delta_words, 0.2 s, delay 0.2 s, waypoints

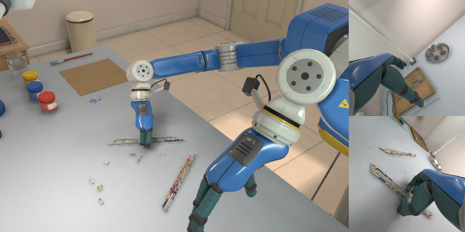R -79 695 816, 0 100 0, 7 0 -100, 13, tips 17 23 107, 19 58 108, 6 43 74. L 80 412 333, 0 100 0, 79 0 61, 96, tips 15 12 123, 21 -106 124, 4 -106 125. Camera 692, 1 59 81, 100 -1 0

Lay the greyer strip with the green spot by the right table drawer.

R right 0 cw 1 close 3t500501500i500494500m501500500 L right 0 tipaway 0
